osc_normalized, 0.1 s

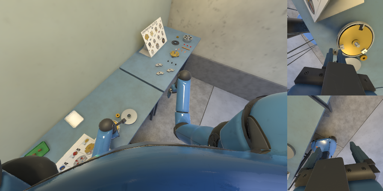R 474 -324 179, 0 0 -100, 0 -100 0, 94. L 276 156 103, 0 -1 -100, 96 28 0, 17. Base. Camera 96 -11 895, 50 -8 -86, -17 -99 0

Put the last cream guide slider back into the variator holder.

[0.000, 0.000, 0.000, 0.000, 0.000, 0.000, -1.00, 0.051, 0.130, 0.018, 0.000, 0.000, 0.000, 0.83, 0.000, 0.000, 0.000]
